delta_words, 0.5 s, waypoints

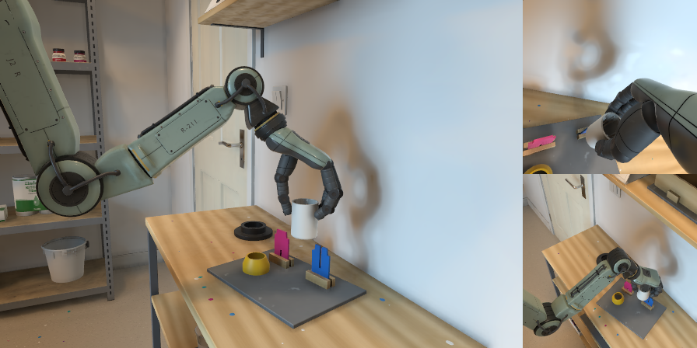R 91 214 756, 0 100 0, 100 0 -10, 46, tips 20 21 149, 27 87 150, 5 86 150, -16 80 145. Camera 1201, 0 19 98, 100 -1 0

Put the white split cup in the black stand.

R left 40 up 2 away 111 ccw 10 close 15t501513498i500493498m500494499r500500500
